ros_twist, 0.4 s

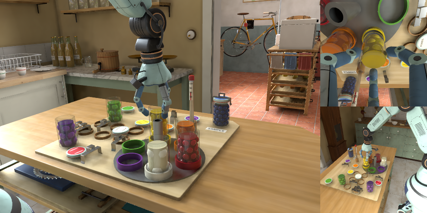R 495 -106 119, 12 0 -99, 50 87 6, 52, tips 0 -34 146, 30 17 146, -29 16 146. Base. Camera -143 -511 366, 81 51 -30, 52 -85 -4

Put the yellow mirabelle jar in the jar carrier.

twist: {linear: {x: -0.002, y: -0.001, z: -0.019}, angular: {x: 0.00, y: 0.00, z: 0.00}}
gripper: {position: 0.038}
thumb: {thumb_x: 0.000, thumb_y: 0.000, thumb_z: 0.000}
index: {index_x: 0.000, index_y: 0.000, index_z: 0.000}
middle: {middle_x: 0.000, middle_y: 0.000, middle_z: 0.000}
cmd_vel: {linear: {x: 0.000, y: 0.000}, angular: {z: 0.000}}
